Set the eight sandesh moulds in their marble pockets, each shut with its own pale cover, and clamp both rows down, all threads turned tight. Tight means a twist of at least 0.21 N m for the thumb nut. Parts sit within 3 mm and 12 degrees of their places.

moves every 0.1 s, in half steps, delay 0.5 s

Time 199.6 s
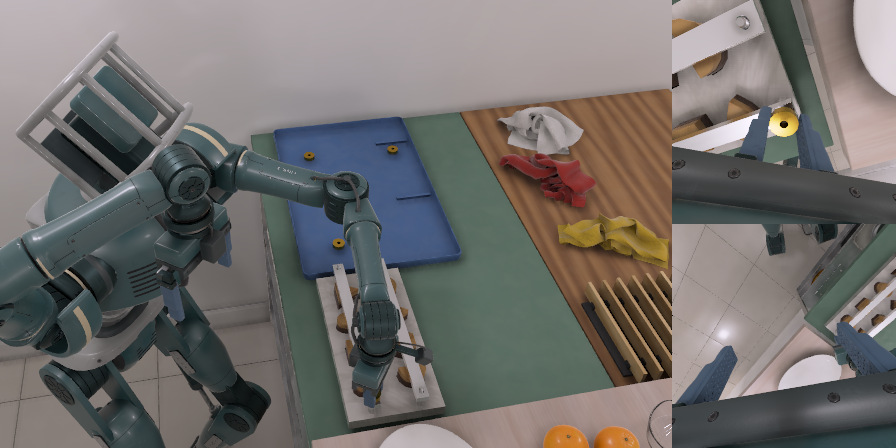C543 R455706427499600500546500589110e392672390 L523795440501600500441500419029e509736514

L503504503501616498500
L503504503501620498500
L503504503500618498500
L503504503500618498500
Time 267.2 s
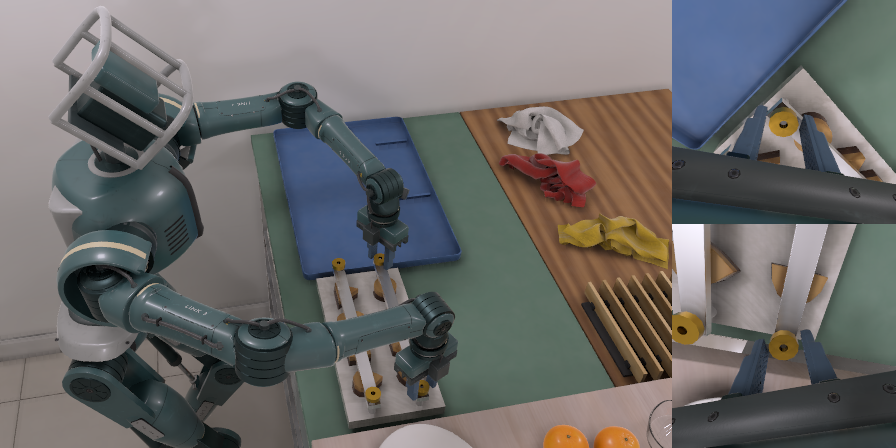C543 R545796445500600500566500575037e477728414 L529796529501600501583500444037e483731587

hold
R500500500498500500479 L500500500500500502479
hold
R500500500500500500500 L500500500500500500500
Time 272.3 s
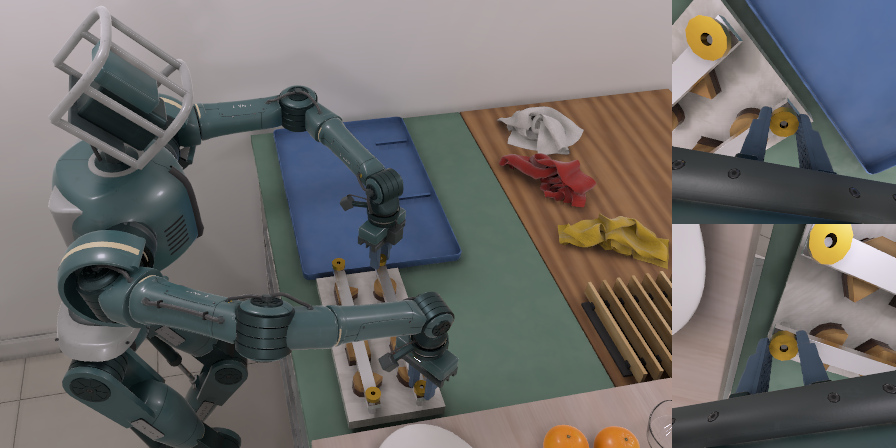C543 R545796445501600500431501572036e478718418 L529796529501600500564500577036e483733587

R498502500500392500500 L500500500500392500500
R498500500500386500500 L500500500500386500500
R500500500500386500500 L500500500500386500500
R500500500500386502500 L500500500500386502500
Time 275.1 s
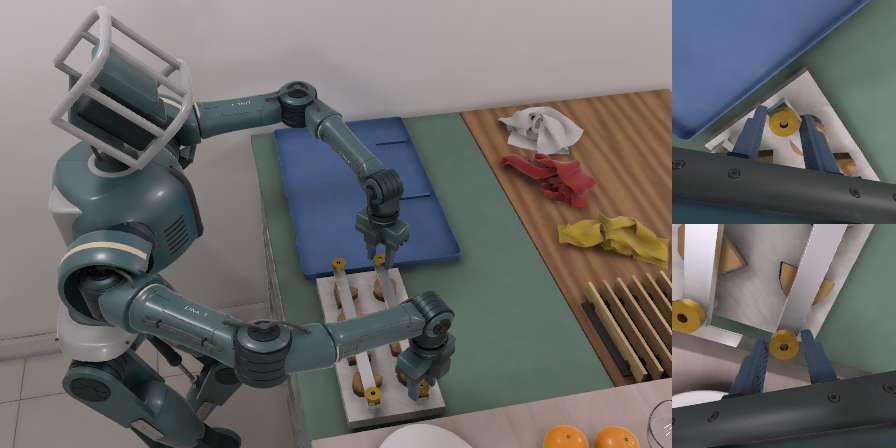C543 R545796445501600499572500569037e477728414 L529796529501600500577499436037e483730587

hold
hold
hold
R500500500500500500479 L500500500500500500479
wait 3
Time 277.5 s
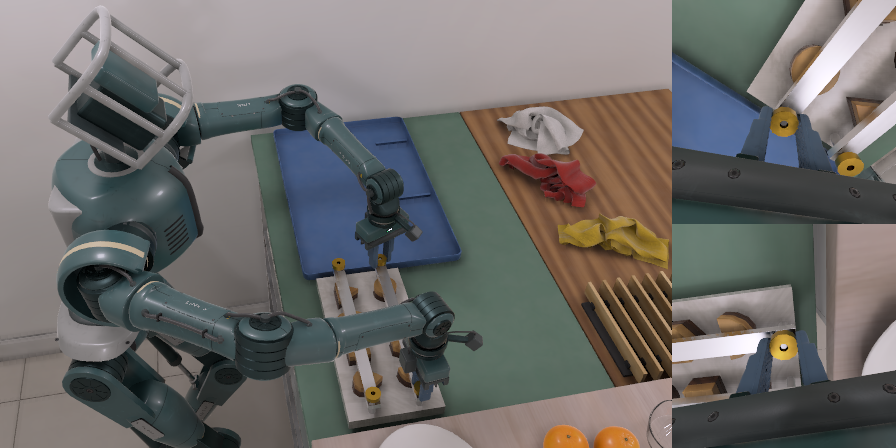C543 R545796445500600499497499400027e478724416 L529796529500600500404500472027e483733587

R502500499499582498500 L500500500500608498500
R502500499499558498500 L500500500500602498500
R500500498499546498500e500488502 L500500500499576498500
R500500498499540498500 L500500500498554500500
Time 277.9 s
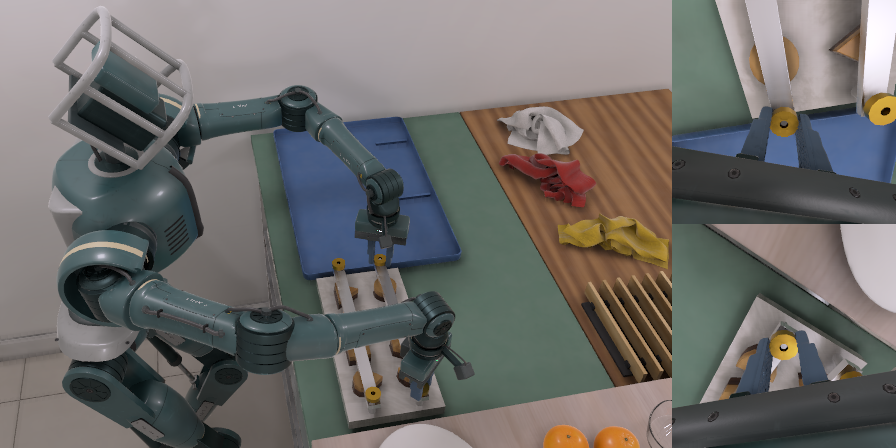C543 R545796445499600500421499439027e478723417 L529796529500600500413500549027e483733587

R500500498500524498500 L500500500500546500500
L500500500500540500500
L500500500500524500500
hold
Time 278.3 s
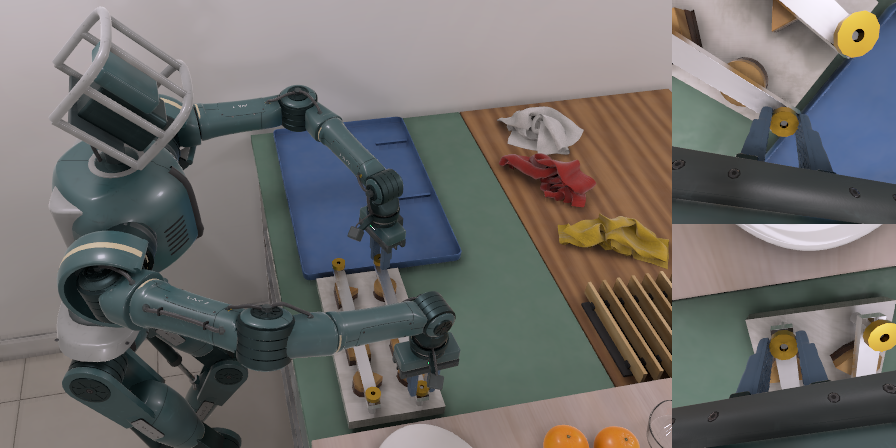C543 R545796445499600499402499480027e478722417 L529796529501600500461500592027e483733587

hold
hold
hold
hold
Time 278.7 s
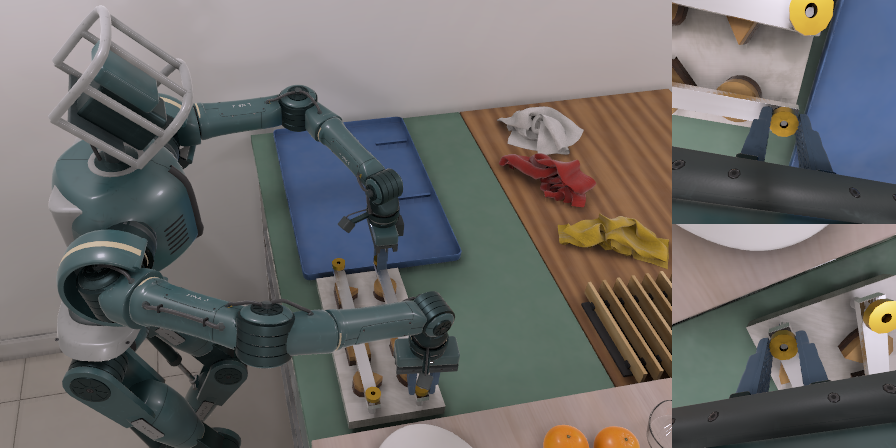C543 R545796445500600500400500493027e478721417 L529796529501600500490500600027e483733587

hold
R500500498498502500515 L500500500500502500515
hold
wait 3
R500498500 L500496500
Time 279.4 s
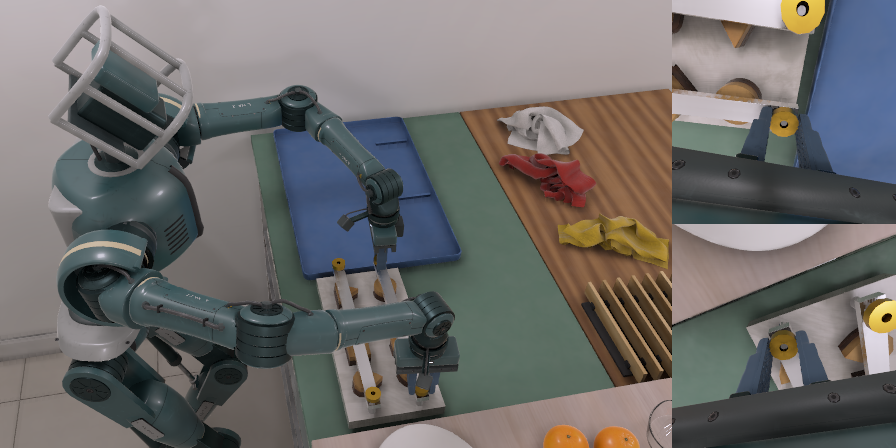C543 R545796445500600500400500493027e478721417 L529796529501600500491500600027e483733587

R500492500 L500492500500498500500
R498486500500484500500 L498484500500484500500
R498482500500462500500 L496478499500460500500
R496480499500436500500 L494474499500430500500
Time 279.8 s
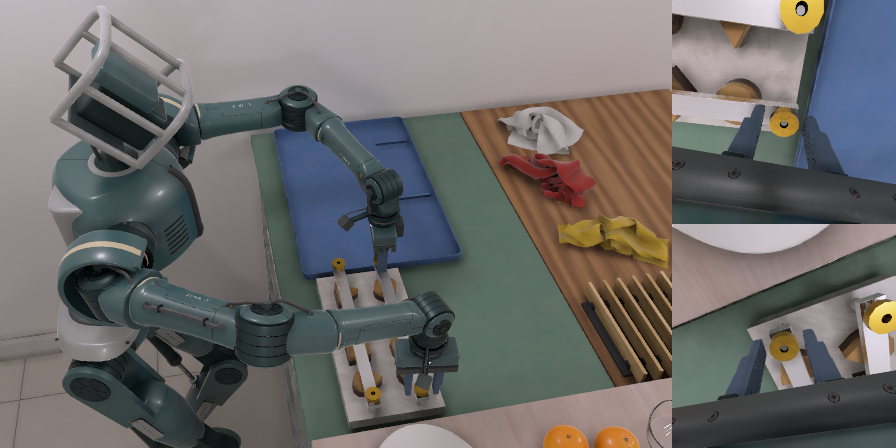C543 R545796445500600499400500494042e478721417 L529796529501600500492500600042e483733587

R494478499500412500500 L492474498500402500500
R492480498500398500500 L488476499500388500500
R490482499500394502500 L484478498500384500500
R486482498500392502500 L480482497501384502500e497478503
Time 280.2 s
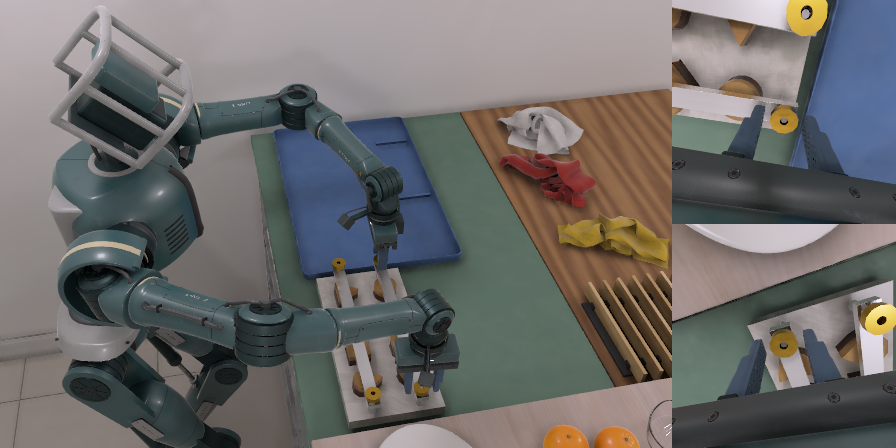C543 R545793445500600499403500475042e477720417 L529793529501600500471500596042e483732588

R482484497500392500500 L476486496500384502500
R483488496500390500500 L474488495500382500500
R481490495500390502500e488498482 L472492495500382500500
R478494496500388502500e486494482 L474496495502382500500
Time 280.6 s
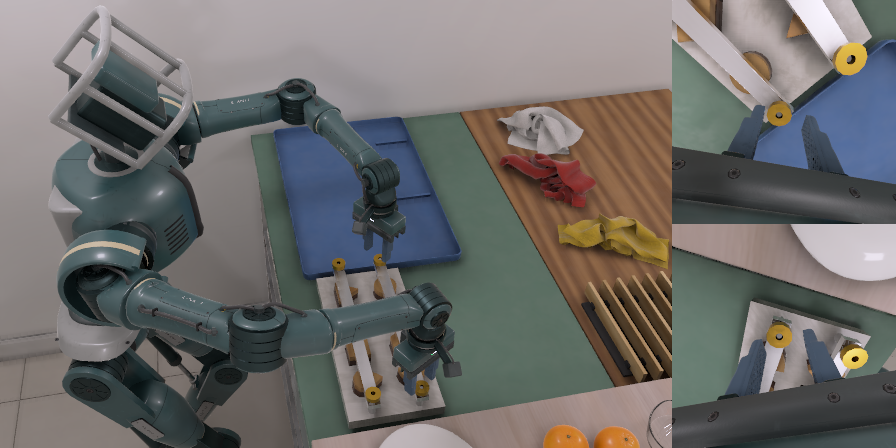C543 R543789444501600499439500421042e476720414 L526788529501600500415501553042e482729589

R478494496500390500500 L474498495502382500500
R479496495500390500500 L472498495500382500500
R479498495500390502500 L472500495500382500500
R478500496500390502500 L472500495500382500500
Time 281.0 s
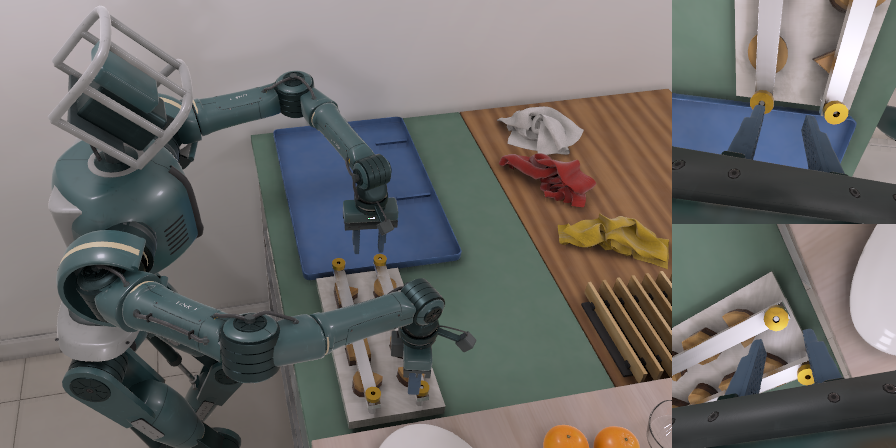C543 R539786444501600500516500401042e473719409 L521785527500600500405501469042e481725591

R476502496500390502500 L472502495500382500500
R476502496500390500500 L472504495500382500500
R477500494500388500500e486500484 L472504495500380500500e497486505
R479500495500390502500e487498486 L476506496500390500500e497486503
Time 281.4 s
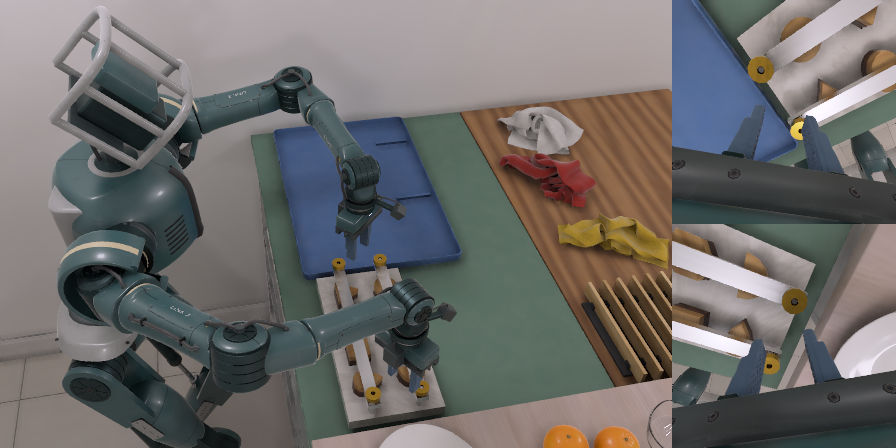C543 R534785443500600500583500444042e470720405 L515785526500600501462501407042e481723592

R478502496500390502500e489502487 L478508496500402500500e498490501
R478504496500392502500 L484510498500428502500
R479504495500392500500 L492508498500460502500
R481506495500398500500 L496506499502484500500
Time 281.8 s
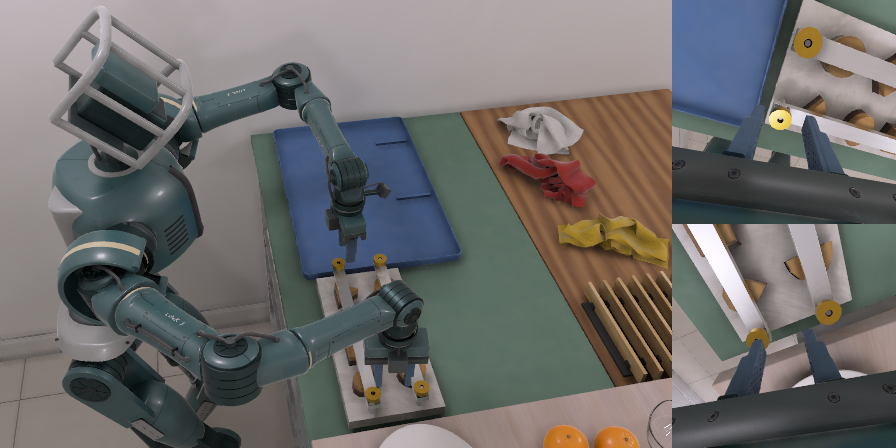C543 R529786441500600500597500523042e466721401 L509786525500600500547500412042e480721593

R482508497500410502500 L498504500
R488510499500434502500 L500502500500500500500
R494508499500464500500
R498506500500484500500 L500500500
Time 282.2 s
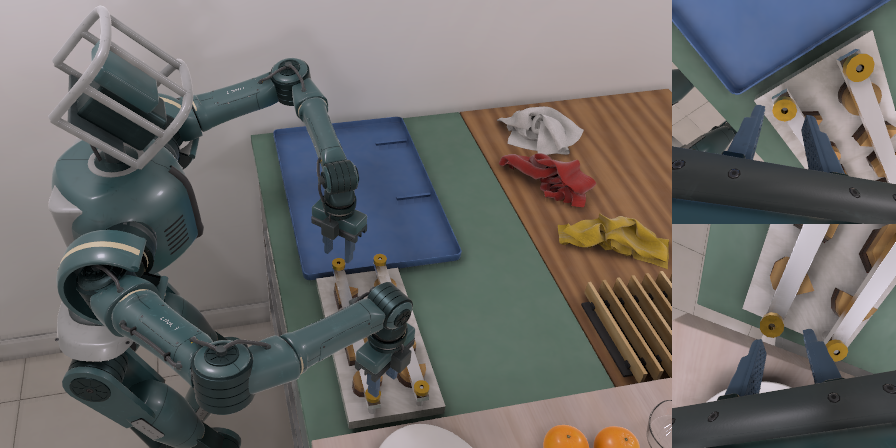C543 R525786441500600500549500587042e464722397 L506787525500600499586500449042e479720594

hold
hold
R500502500 L500502500
R500508502 L502510499
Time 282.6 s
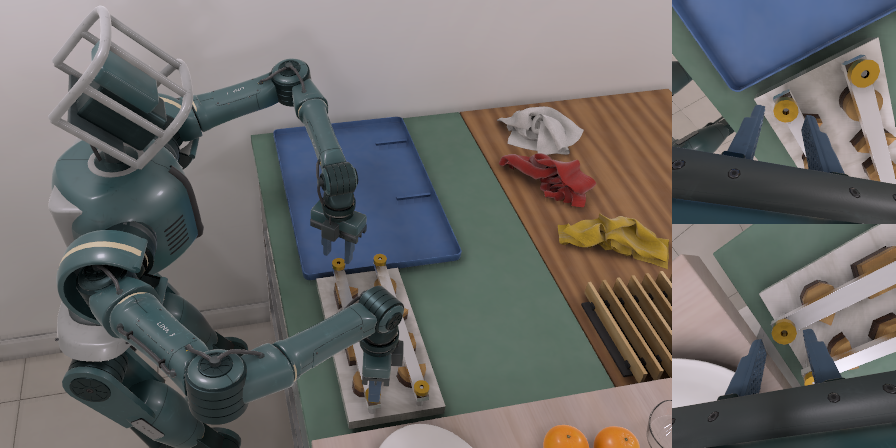C543 R522788440499600500502500600042e462724396 L506788525500600500587500451042e480720594

R500518502 L503520497
R500526502e500504500 L502526499
R500528500e500504500 L502526500
R500522500500500498500e500502500 L502522500
R500516500e502506500 L500516500
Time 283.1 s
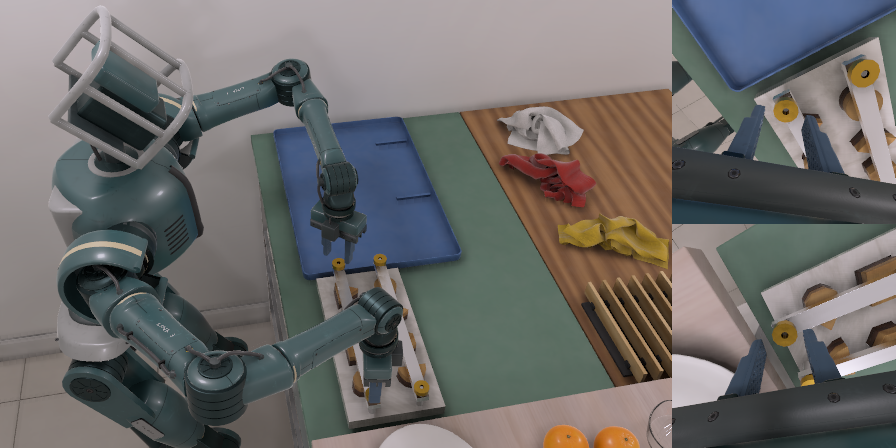C543 R522788440499600500500500600042e462724396 L506788525500600500587500450042e480721593

Re502506500 L500508500
hold
hold
hold
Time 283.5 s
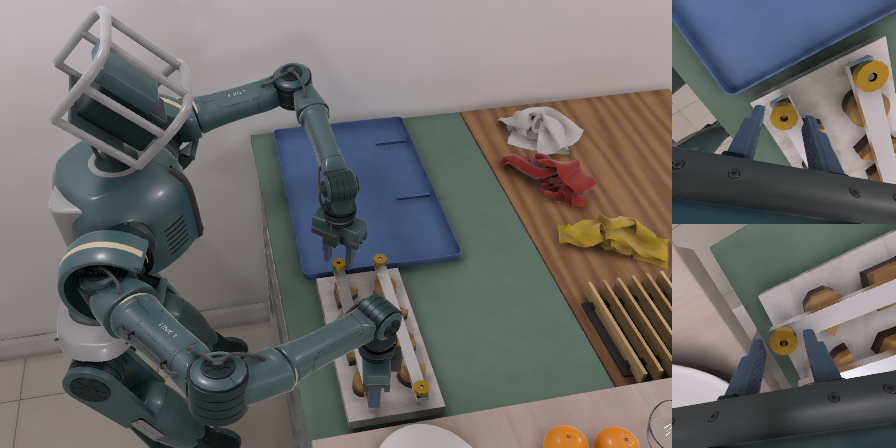C543 R522794440499600500500500600042e463725396 L506794524500600500587500450042e480724593

hold
hold
L500498500
hold
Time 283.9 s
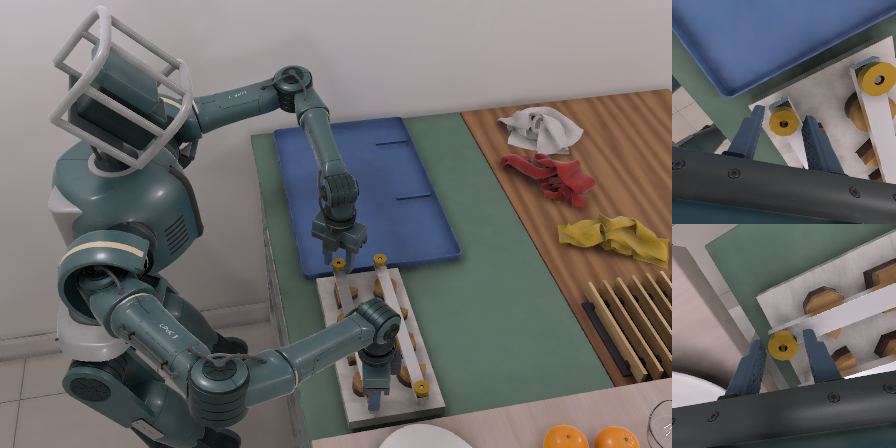C543 R522795440500600500500500600042e463726396 L506795524500600500587500450042e480724593

hold
hold
R500500500500500500474 L500500500500500500474
hold
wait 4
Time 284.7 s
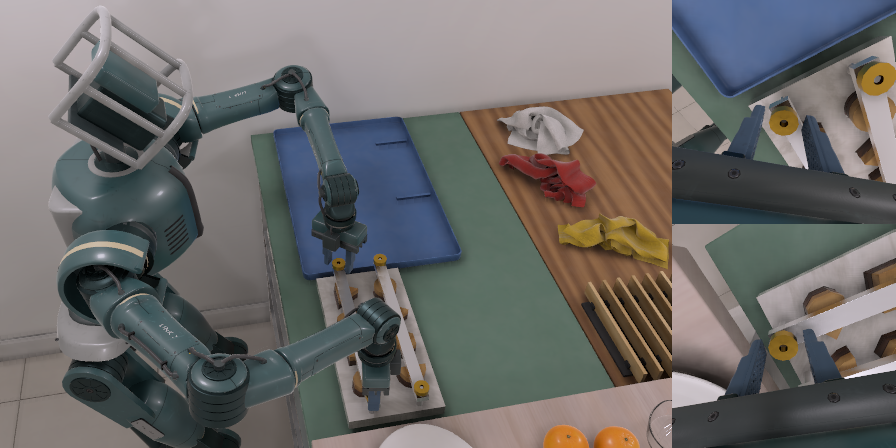C543 R522795440500600500500500600041e463726396 L506795524500600500587500450037e480724593

R500502500500524500500 L500500500500526500500
R500502500500568500500 L500500500500572500500
R500502500500598500500 L500500500498602500500
R500502500500606500500e501492502 L500500500498612500500
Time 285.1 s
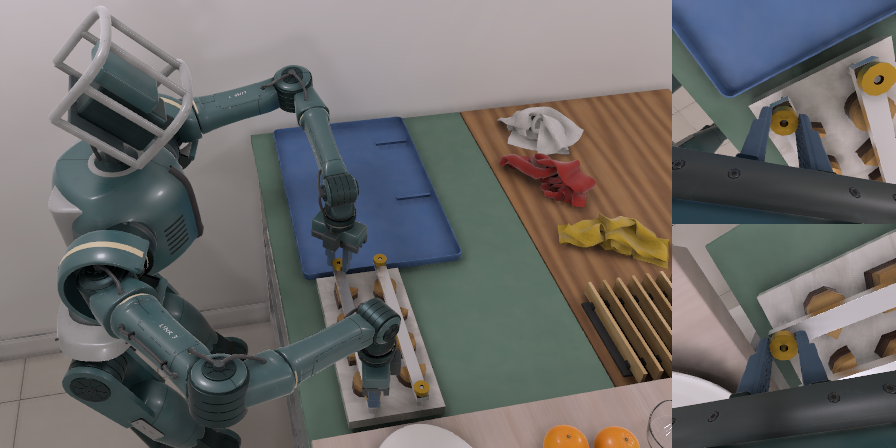C543 R522795440500600500500500600027e463726396 L506795524500600500587500450027e480724593

R500502500500610500500 L500500500498618500500
R500502500500608500500 L500500500498616500500
R500502500500610498500 L500500500498616500500e500502502
R500502500500610498500 L500500500498616500500
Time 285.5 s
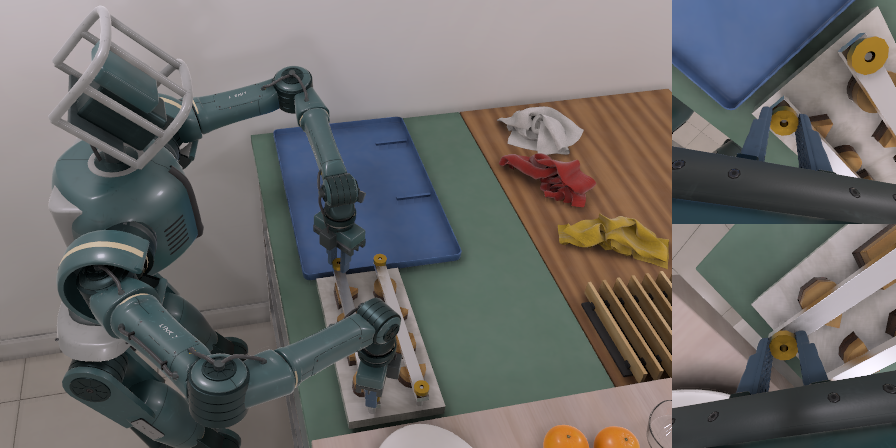C543 R522795440500600500541500591027e463726396 L506795524500600500557500418027e480725593

R500502500502610499500e498492500 L500500498498616500500
R500502500502608499500 L500500498498616501500
R500502500500610498500 L500500498498618501500
R500502500500610500500 L500500500498616501500
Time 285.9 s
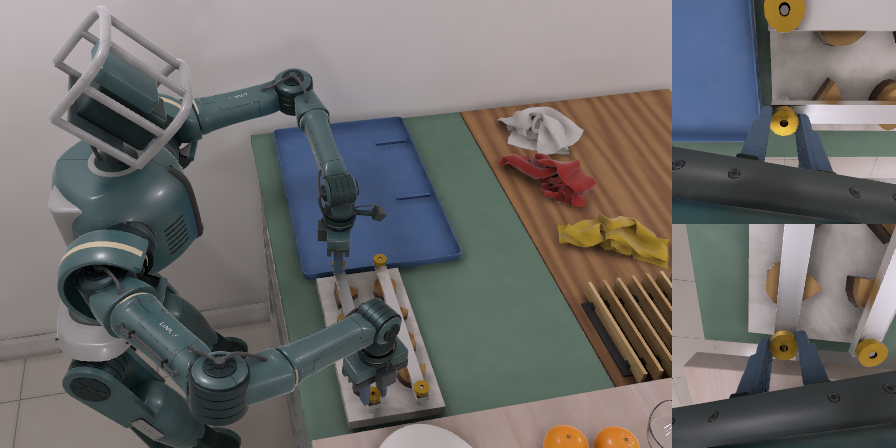C543 R522795440500600500595500532027e463725396 L506795524500600500474500403027e480726593

R500502502500608500500 L500500500498616501500e500500500
R500502500500608498500 L500500500498616501500
R500502500500608498500e500488502 L500500498498616501500
R500502500500610500500 L500500498500616502500
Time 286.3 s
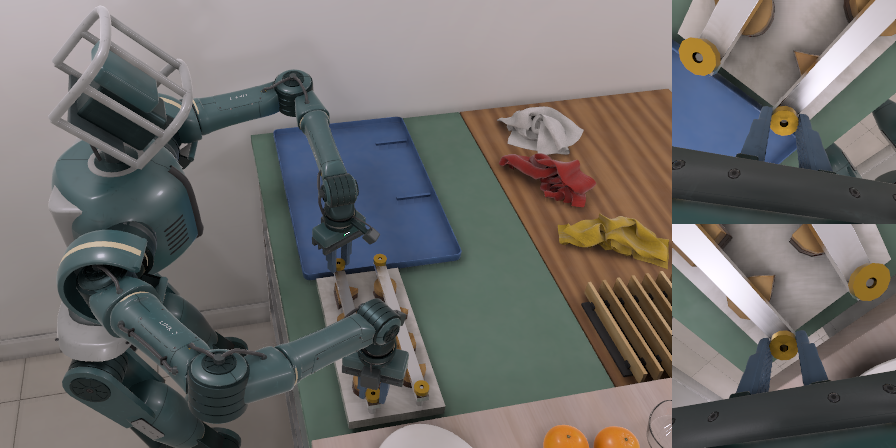C543 R522795440500600500588500453027e463724396 L506795524500600501410500457027e481727593

R502500500500610500500 L500500500500616502500
R502500500500610498500 L500500500500618502500
R500500500500608498500 L500500500500616502500e500500500
R500500500500608500500 L500500500500616502500
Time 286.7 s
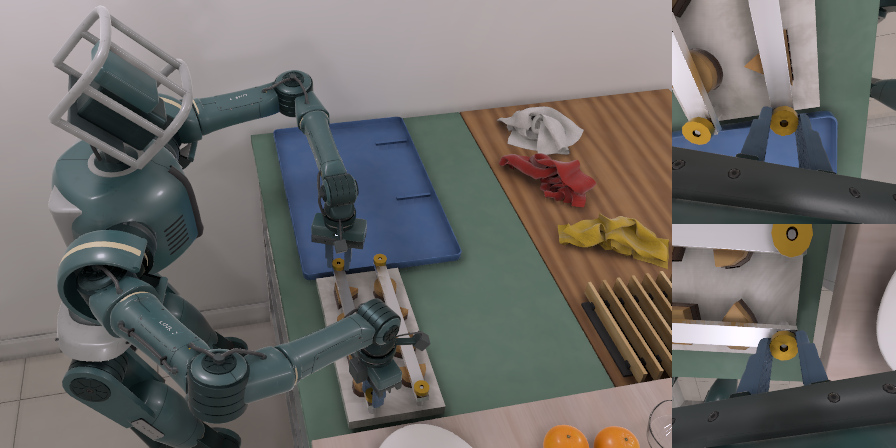C543 R522795440500600500527500404027e463723396 L506795524500600500409500541027e480728594

R500502500500610500500 L500500500500616500500
R500502500500610498500e503488505 L500500500500616500500
R500502500500610500500 L500500500500616500500
R500502500500610500500 L500500500500616500500
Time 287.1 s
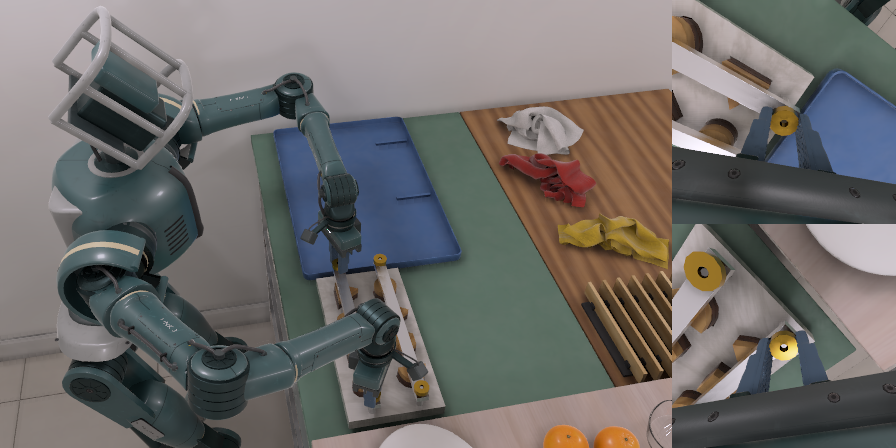C543 R522795440500600500449500414027e463722397 L506795524500600500472500596027e480729594

R500502500500610498500 L500500500500592502500
R500502500500610498500 L500500500500546502500
R500500500500586498500
R500500500500542498500
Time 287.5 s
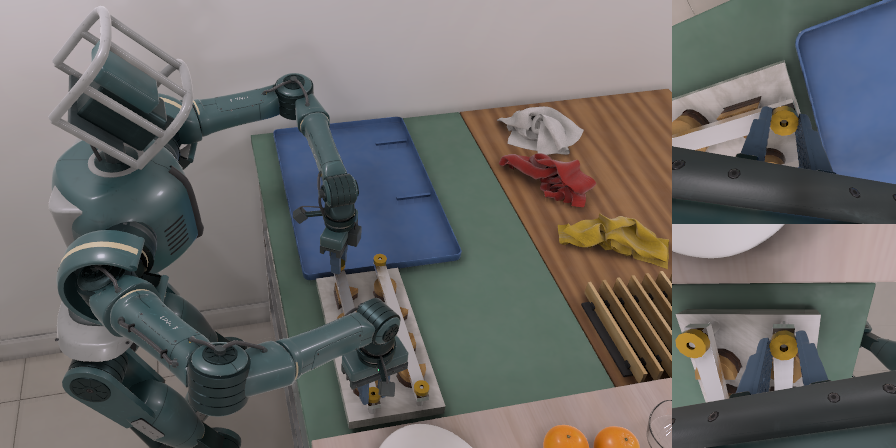C543 R522795440500600500402500478027e463720397 L506795524500600500554500584027e481730594

hold
hold
hold
hold
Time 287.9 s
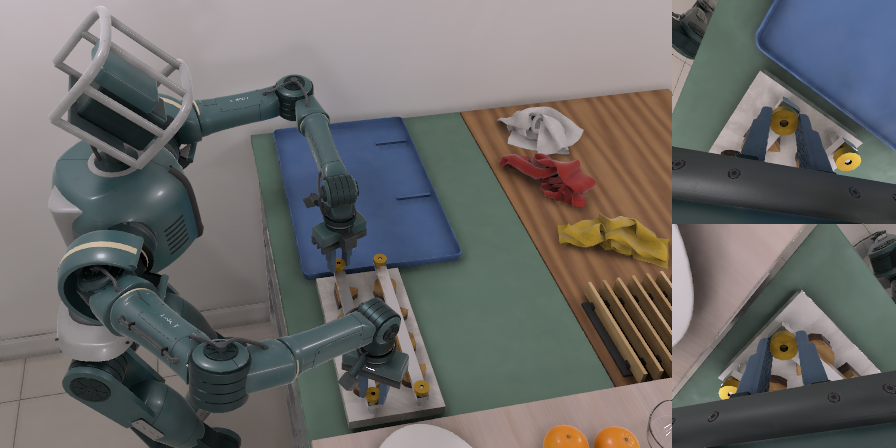C543 R522795440500600500414500551027e463720398 L506795524500600500584500554027e481730594

R500500500500500500510 L500500500500500500510
hold
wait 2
R500500500500474498500e500496500 L500500500500474500500e498494500
R500500500500430500500 L500500500500430500500
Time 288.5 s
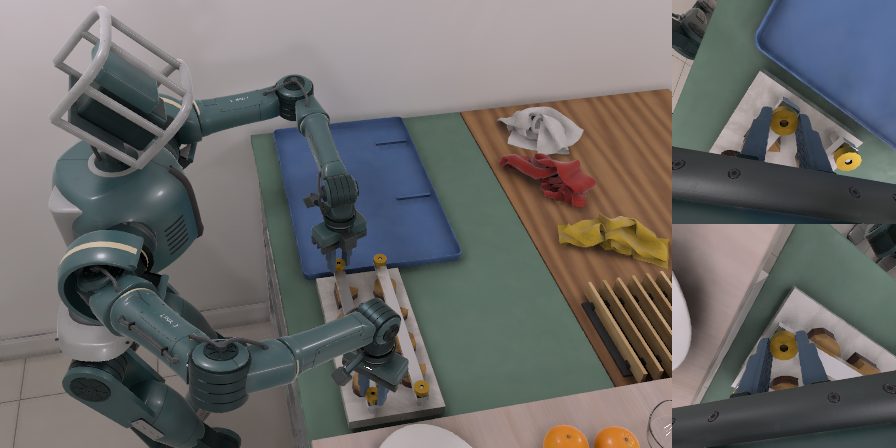C543 R522795440500600500416500555027e463720398 L506795524500600500584500554027e481730594

R500500500500398500500 L498500500500398500500
R500500500500388500500 L500502500500388500500
R500500500500388502500 L500500500500386500500
R502500500500386502500e501502502 L500500500500386500500e502494500
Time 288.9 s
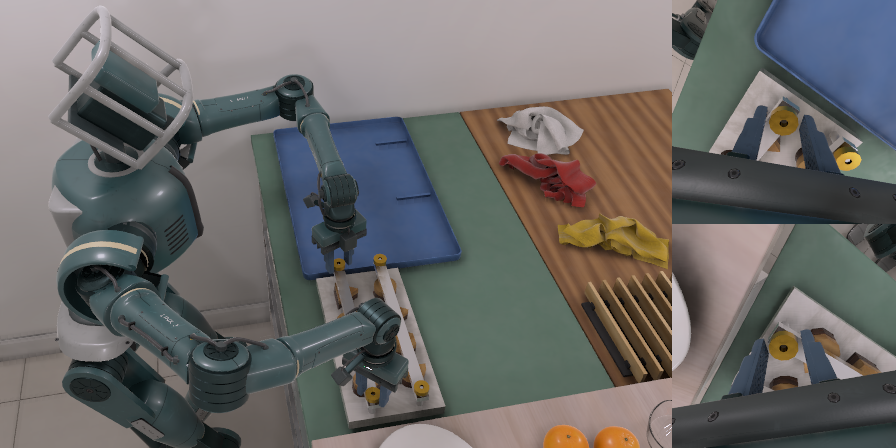C543 R522795440500600500415500553037e463719398 L506795524500600500583500556037e481730594

R502500500500386500500 L500500500500386500500
R500500500500386500500 L500500500500388498500
R498502500500386502500 L500500500500386498500
R500500500500388502500 L500500500500386500500
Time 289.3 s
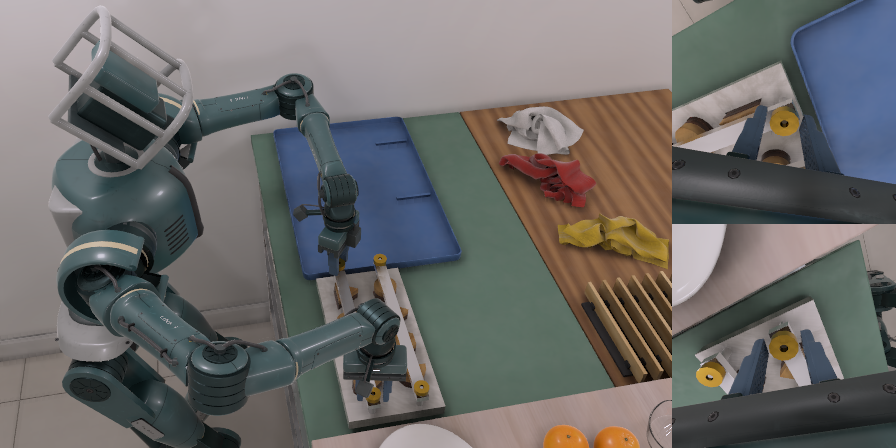C543 R522795440500600500402500482037e463721397 L506795524500600500524500597037e481730594

R500500500500386500500e500500500 L500500500500386500500e500492498
R500500500500386500500 L500500500500386500500
R500500500500386500500 L500500500500388500500
R500500500500388500500 L500500500500388500500
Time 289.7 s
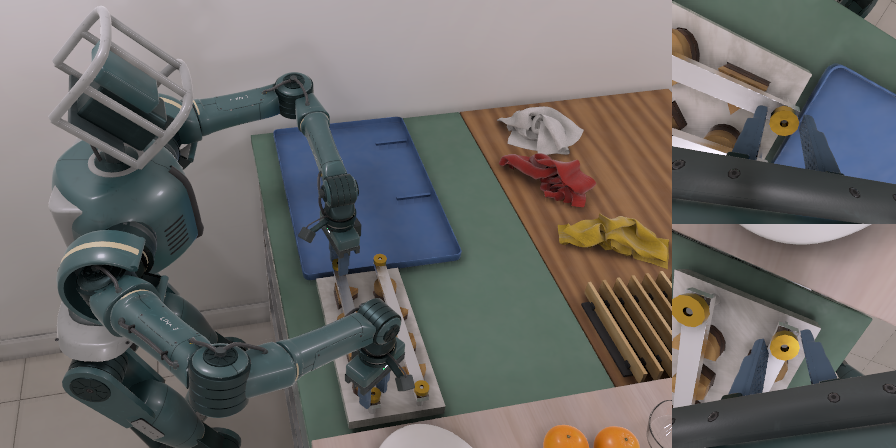C543 R522795440499600500448500414037e463722397 L506795524501600501443500582037e481729594

R500500500500388502500 L500500500502386500500
R500500500500388502500e500500500 L500500500502386499500
R500500498500386502500 L500500500500386498500
R500500500500386500500 L498500500500388500500
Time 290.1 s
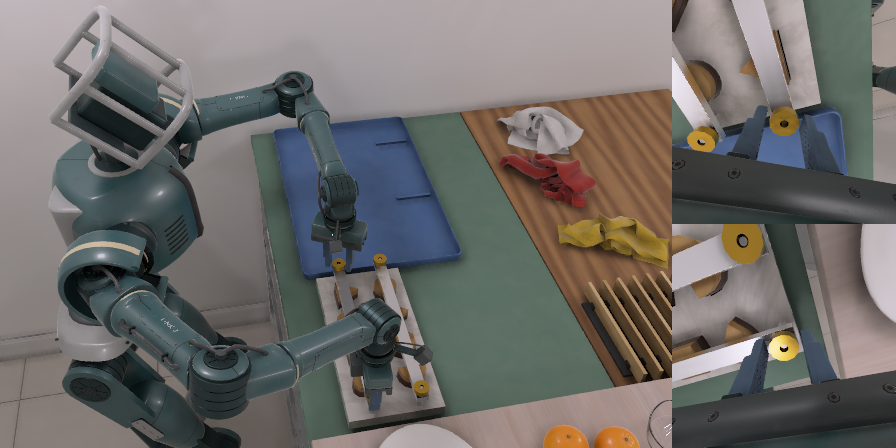C543 R522795440499600500530500405037e463723397 L506795524500600500401500511037e481728593

R500500500500386500500 L500500502500386500500e501494496
R500500500500388502500 L500500500500388500500
R500500500500386502500 L500500500500386500500
R500502500500386502500 L500500500500388500500
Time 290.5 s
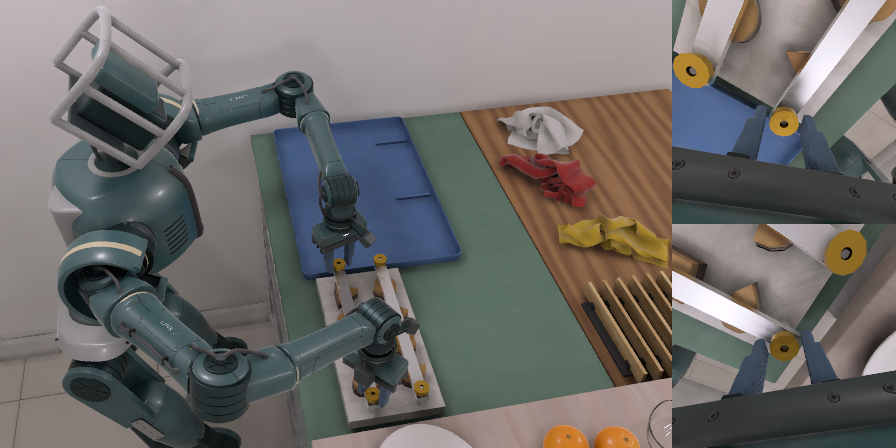C543 R522795440500600499591500459037e463724397 L506795524500600501426501433037e481727593

R500500500500388502500e500502500 L500500500502388499500
R500500500500386502500 L500500500502386499500e499486498
R500500500500386500500e500500500 L500500500500386500500
R500500500500386500500 L500498500500386500500
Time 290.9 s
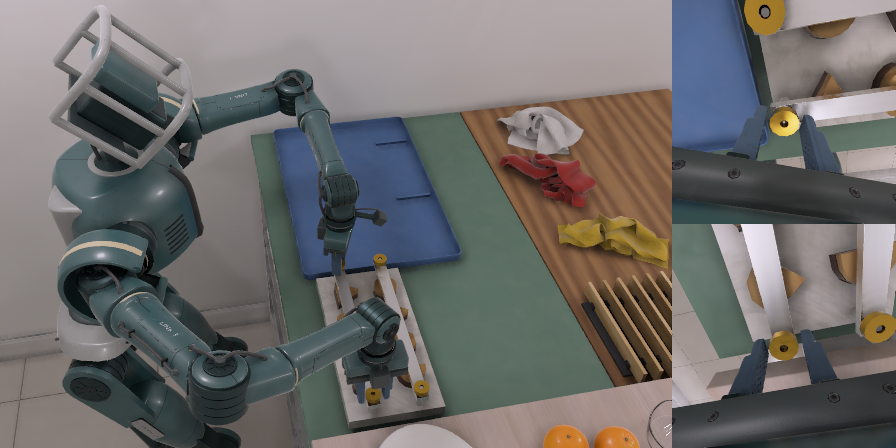C543 R522795440500600499591501541037e463725396 L506795524500600500501500400037e481726593

R500498500500412502500 L500500500500412500500
R500500500500458502500 L500502500500458500500
L500500500500488500500
hold
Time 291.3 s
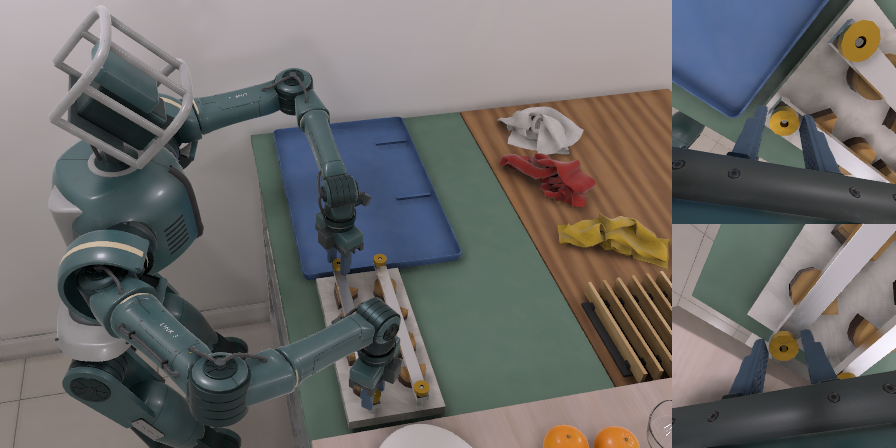C543 R522796440500600499519501598037e463726396 L506795524500600500582500443037e480724593

hold
R500500500500500500479 L500500500500502500479
hold
hold
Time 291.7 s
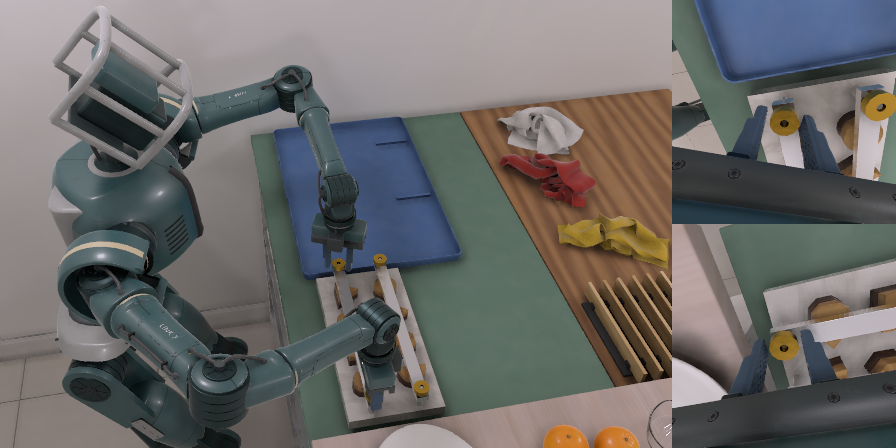C543 R522795440500600499479501598037e463726396 L506795524500600500598500479037e480724593

L500500500
R500500500500526500500 L500500500500524500500
R500500500500570498500 L500500500500570500500
R500500500500602498500e498492500 L500500500500602500500
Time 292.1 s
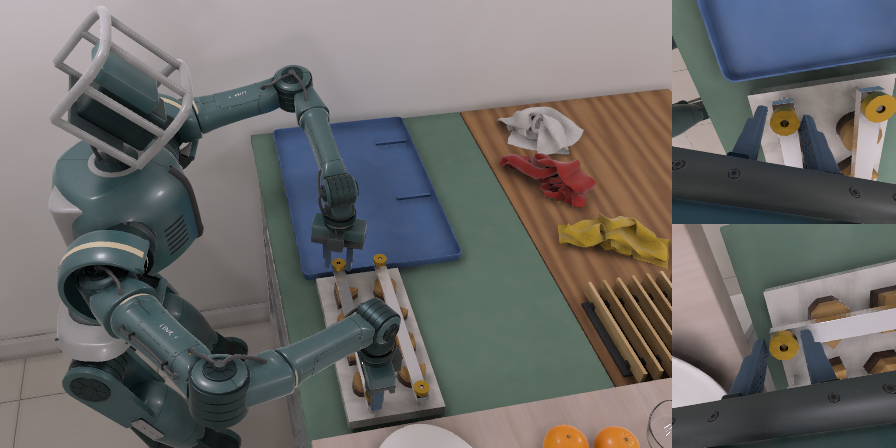C543 R522795440500600499479501598028e463726396 L506795524500600500598500479028e480724593

R500500500500612498500 L500500500500612500500
R500502500500612498500 L500500500500614500500
R500502500500612498500 L500500500500612502500
R500500500500614498500e498492500 L500500500500614502500
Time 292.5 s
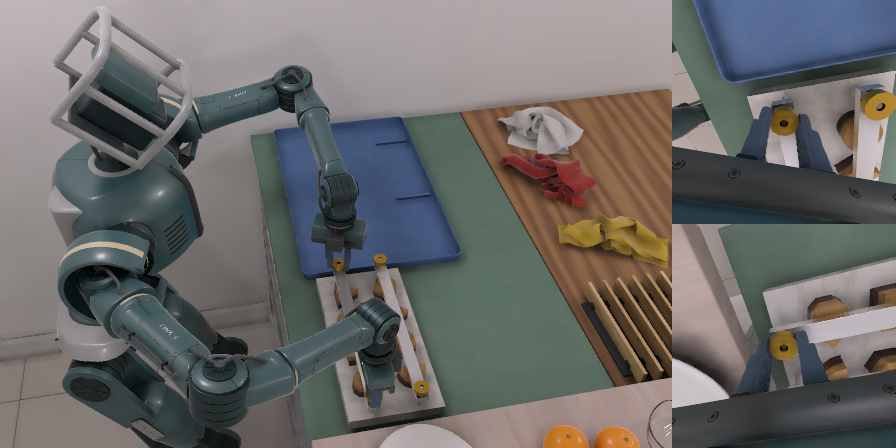C543 R522795440500600499494501600027e463726396 L506795524500600500594500466027e480724593

R500500500500614498500 L500500500500614500500
R500500500500614498500 L500500500498614500500
R500500500501614496500 L500500500498614501500e500500500
R502500500499612496500 L500500500500614502500
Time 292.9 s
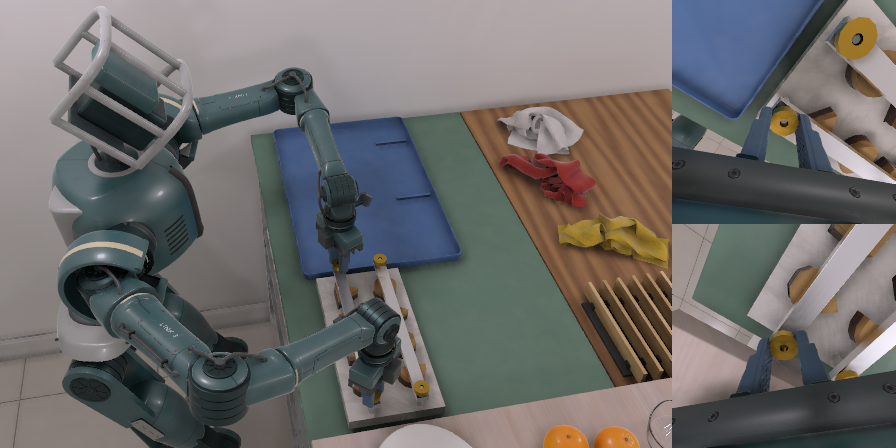C543 R522795440500600499569501573027e463726396 L506795524500600501538500408027e481726593

R502500500499612496500e501494502 L500500500498612501500
R502500500501614496500 L500500500498614501500
R502500500501614496500 L500500500500616502500
R502500500499612498500e501494502 L500500500500612502500
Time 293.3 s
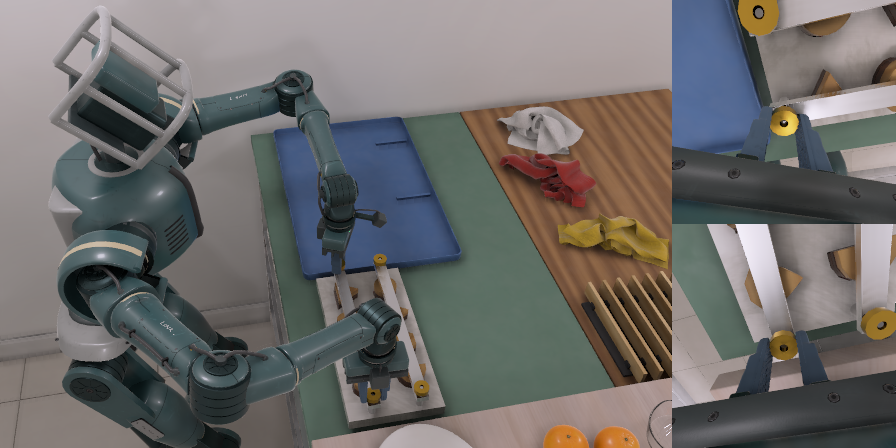C543 R522795440499600499599501485027e463725396 L506795524500600501446501416027e481727593

R502500500499614498500 L500500500500612502500
R502500500499616498500 L500500500500614502500e500500500
R502500500499614498500e500488502 L500500500500616502500
R502500500499614498500 L500500500500614502500
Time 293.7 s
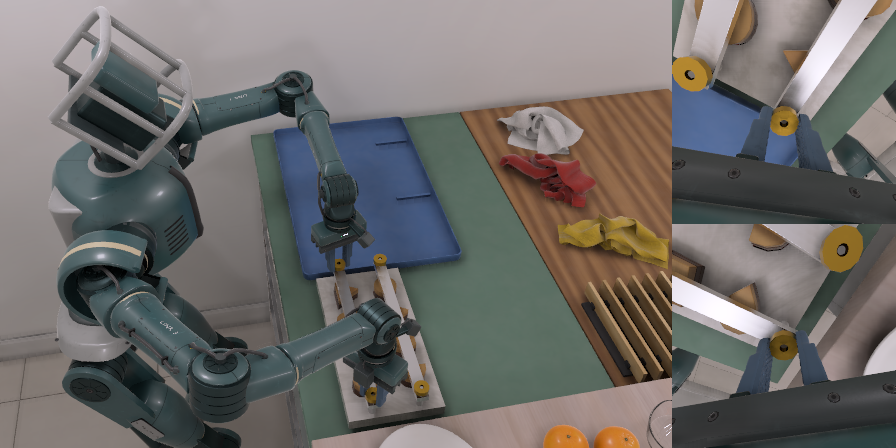C543 R522795440499600500563500423027e463724396 L506795524500600501403501474027e481728593

R502500500499612498500 L498500500500612502500
R502500500499614498500 L498500500500614502500
R502500500499614498500 L498500500500614502500
R502500500499614498500e500492502 L498500500500614502500
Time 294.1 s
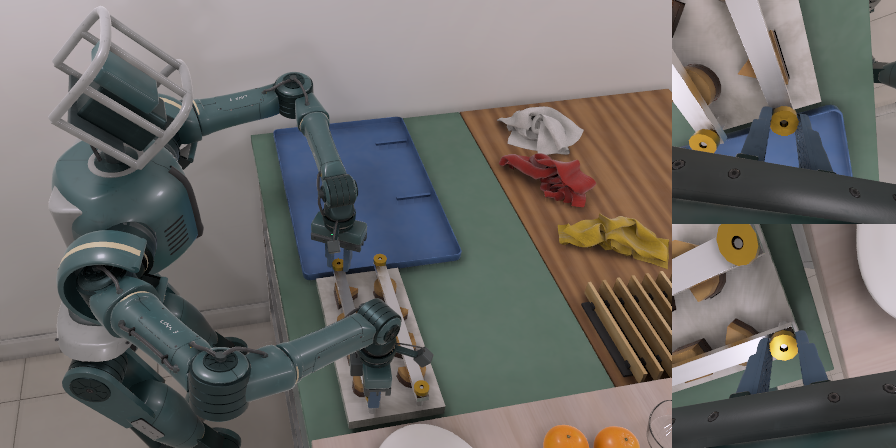C543 R522796440499600500484500401027e463722397 L506795524501600500416500555027e480728594

R502500500499614498500 L498500500500614502500e500498498
R502500500500612498500 L498500500500614502500
R500500500500612498500e500490502 L498500500500614502500
R500500500500588498500 L500500500500590502500
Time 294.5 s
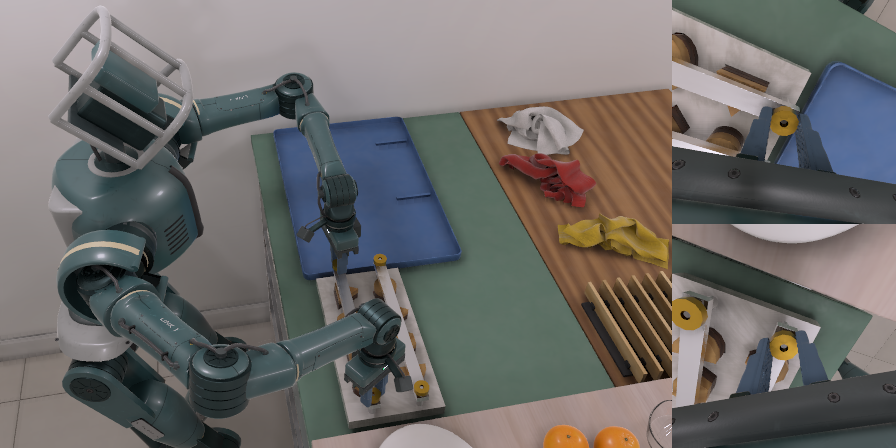C543 R522796440499600500416499446027e463722397 L506795524501600500485500599027e480730594

R500500500499544498500 L500500500501544502500
hold
hold
hold
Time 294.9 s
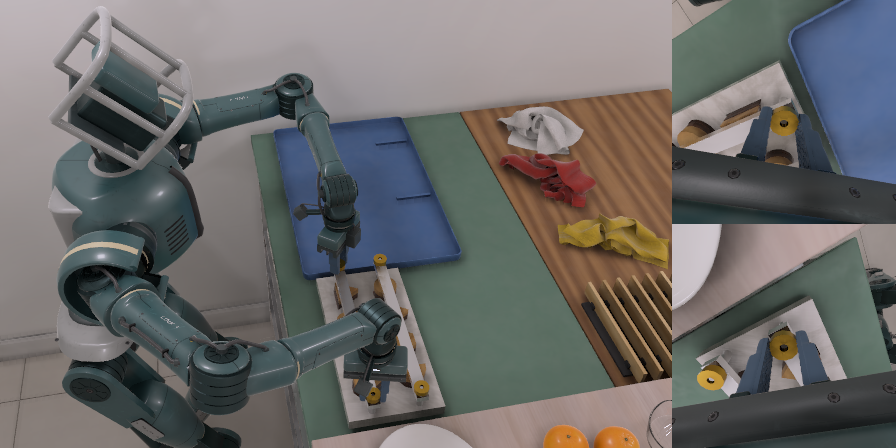C543 R522796440499600500407499537027e464720398 L506795524501600500572500569027e480730594

hold
R500500500500500498510 L500500500500500500510
hold
hold
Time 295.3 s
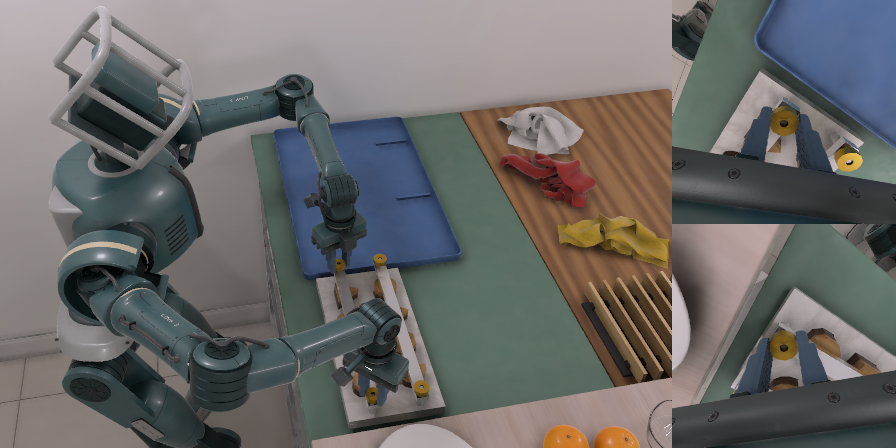C543 R522796440499600500416499555027e464719398 L506795524500600500584500554027e481730594

hold
R500500498500492500500 L500500500500492500500
R500500500500452500500 L500500500500452500500
R500500500500410500500 L500500500500410500500
R500502500500392500500 L500500500500390500500
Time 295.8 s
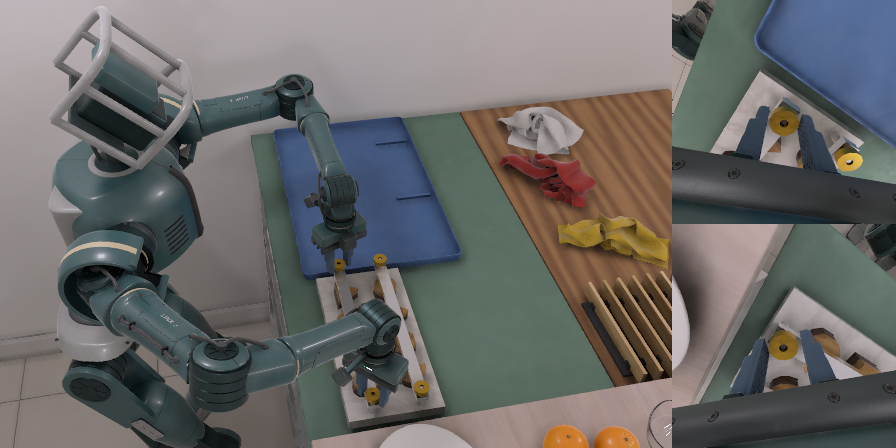C543 R522796440500600500416500555037e463719398 L506795524500600500584500554037e481730594

R500502500500388500500e500504500 L500500500500386500500e502492500
R500500500500386500500 L500500500500386500500
R500498500500384500500 L500500500500386500500
R500500500500386502500 L500500500500386500500
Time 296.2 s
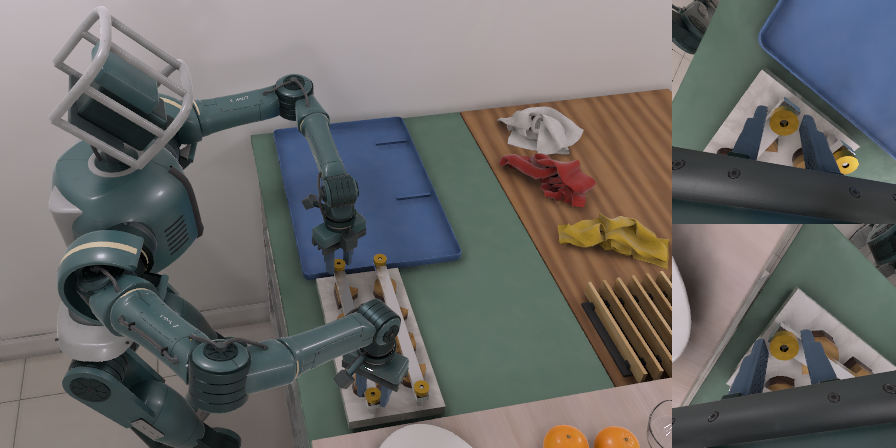C543 R522796440500600500403500523037e463720397 L506795524500600500562500579037e481730594

R500500500500388502500 L500500500500388500500
R500500500500388500500e500500500 L500500500500388500500
R500500500502386500500 L500500500500386500500
R500500500502386500500 L500500500500386500500
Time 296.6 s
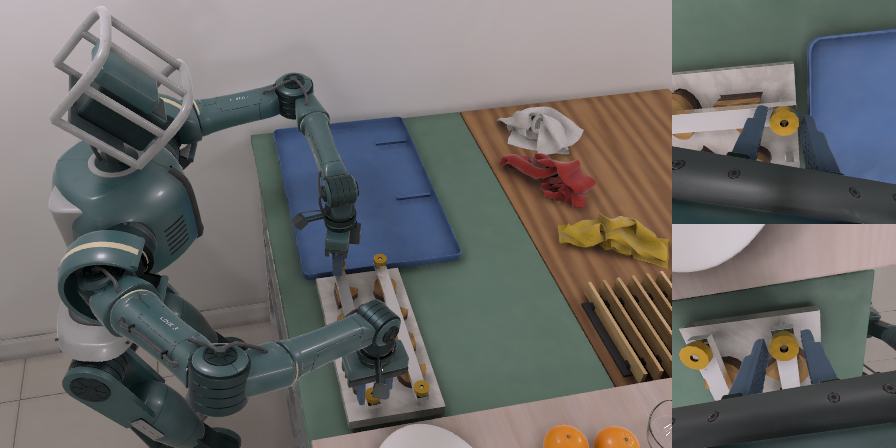C543 R522796440500600501412500452037e463722397 L506795524500600500492500600037e481729594

R500500500500386500500 L500500500500386500500e501494496
R500500500500386500500 L500500500500386500500
R500500500500388502500 L500500500502388500500
R500500498500388502500 L500500502502388500500
